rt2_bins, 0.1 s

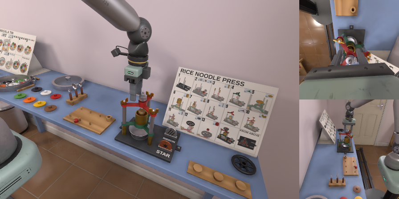R 403 -289 209, 0 0 -100, 99 11 0, 46. Base. Camera -41 -518 490, 80 31 -51, 41 -91 9

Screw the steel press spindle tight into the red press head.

0 128 127 128 128 128 128 149 128 128 128
